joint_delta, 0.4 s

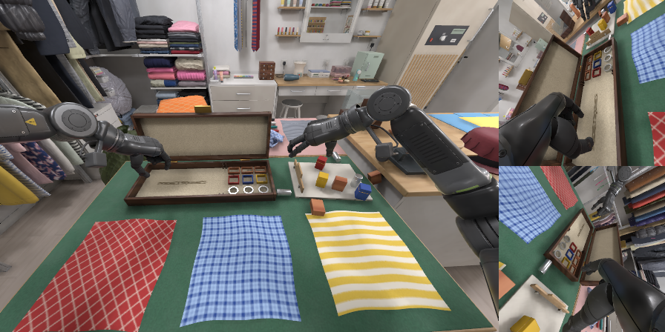R joints 84 48 -47 92 91 -79 -54, 588 -220 966, 42 -4 -91, 11 99 0, 96, tips 15 -12 123, 23 105 124, 6 106 125, -10 39 70, -21 38 63. L joints -30 136 29 96 -39 33 136, 569 259 927, 15 10 -98, -57 82 -1, 26, tips 15 -19 124, 15 -75 125, 6 -43 74, -10 -40 66, -21 -39 59. Torso joints 178. Base. Head -3 30. Camera 171 -5 1269, 77 -4 -64, -5 -100 1

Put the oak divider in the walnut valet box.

R465474488437489524443475t500517501i501481501m500481500r499501496l500501497 L500500500500500500500499t500500500i500500500m500500500r500499500l500500500 B500500500
